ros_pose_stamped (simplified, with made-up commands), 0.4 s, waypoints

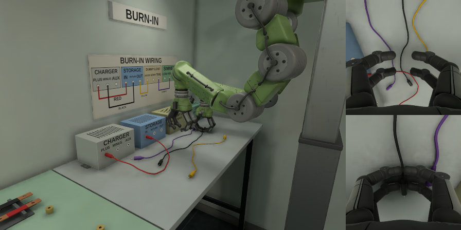R 413 -152 -2, 1 0 -100, 98 20 1, 0, tips 18 -9 131, 18 7 131, -18 14 131, -18 -15 131. L 387 132 91, 0 -1 -100, -99 11 0, 27, tips 19 22 131, 18 -21 130, -18 -22 131, -18 22 131. Base. Camera -92 898 397, 55 -80 -25, -82 -57 1
right_pose: {position: {x: 0.4134, y: -0.1516, z: -0.0021}, orientation: {x: 0.632, y: 0.775, z: 0.003, w: 0.003}}
right_gripper: {position: 0.0000}
right_thumb: {thumb_x: 0.0183, thumb_y: -0.0086, thumb_z: 0.1311}
right_index: {index_x: 0.0184, index_y: 0.0072, index_z: 0.1313}
right_middle: {middle_x: -0.0184, middle_y: 0.0142, middle_z: 0.1309}
right_ring: {ring_x: -0.0184, ring_y: -0.0148, ring_z: 0.1307}
left_pose: {position: {x: 0.3868, y: 0.1322, z: 0.0913}, orientation: {x: 0.669, y: -0.744, z: 0.003, w: 0.002}}
left_gripper: {position: 0.0270}
left_thumb: {thumb_x: 0.0186, thumb_y: 0.0217, thumb_z: 0.1309}
left_index: {index_x: 0.0184, index_y: -0.0213, index_z: 0.1302}
left_middle: {middle_x: -0.0184, middle_y: -0.0218, middle_z: 0.1305}
left_ring: {ring_x: -0.0184, ring_y: 0.0216, ring_z: 0.1308}
base: {forward: 0.0000, left: 0.0000, turn_left: 0.000}

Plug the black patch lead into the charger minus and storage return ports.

right_pose: {position: {x: 0.4120, y: -0.1522, z: -0.0046}, orientation: {x: 0.632, y: 0.775, z: 0.001, w: 0.003}}
right_thumb: {thumb_x: 0.0183, thumb_y: 0.0046, thumb_z: 0.1214}
right_index: {index_x: 0.0184, index_y: -0.0143, index_z: 0.1156}
right_middle: {middle_x: -0.0184, middle_y: -0.0076, middle_z: 0.1169}
right_ring: {ring_x: -0.0184, ring_y: 0.0071, ring_z: 0.1170}
left_pose: {position: {x: 0.3869, y: 0.1320, z: 0.0913}, orientation: {x: 0.669, y: -0.744, z: 0.002, w: 0.002}}
left_gripper: {position: 0.0269}
left_thumb: {thumb_x: 0.0186, thumb_y: 0.0219, thumb_z: 0.1308}
left_index: {index_x: 0.0184, index_y: -0.0212, index_z: 0.1303}
left_middle: {middle_x: -0.0184, middle_y: -0.0217, middle_z: 0.1305}
left_ring: {ring_x: -0.0184, ring_y: 0.0223, ring_z: 0.1304}
base: {forward: 0.0000, left: -0.0001, turn_left: 0.000}
